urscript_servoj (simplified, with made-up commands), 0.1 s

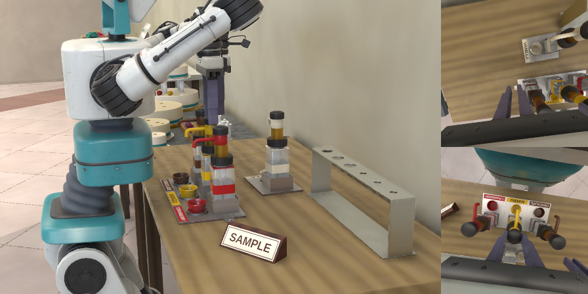R joints 124 16 -96 114 -58 81 94, 302 -9 1040, 0 0 -100, 1 100 0, 38. L joints 103 47 -82 119 107 -101 -106, 368 180 1022, 0 0 -100, 0 -100 0, 16. Torso joints 341. Base. Camera -25 -1520 1364, 22 94 -25, 97 -23 -3
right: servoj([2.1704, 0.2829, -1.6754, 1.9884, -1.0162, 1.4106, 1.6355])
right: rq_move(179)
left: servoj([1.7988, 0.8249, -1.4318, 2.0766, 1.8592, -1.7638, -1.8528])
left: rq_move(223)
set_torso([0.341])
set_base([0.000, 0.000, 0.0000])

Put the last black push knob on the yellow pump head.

right: servoj([2.1752, 0.2803, -1.6888, 1.9916, -1.0163, 1.3976, 1.6325])
right: rq_move(199)
left: servoj([1.7976, 0.8251, -1.4325, 2.0758, 1.8580, -1.7631, -1.8541])
